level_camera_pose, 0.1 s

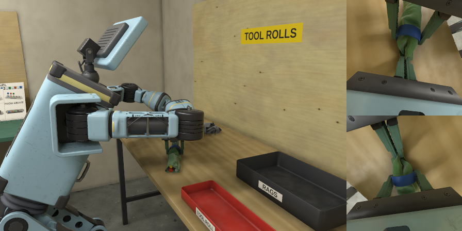R -4 471 1219, 1 98 22, 100 0 -7, 57. L -3 483 1283, -5 82 -58, -100 0 8, 3. Base. Camera 501, -1 24 97, 100 2 0
R499618555501598522600500493057 L499621571495582442400500508003 B500500500

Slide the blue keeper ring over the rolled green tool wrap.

R499618555501598522600500493052 L500620571495582442400500508004
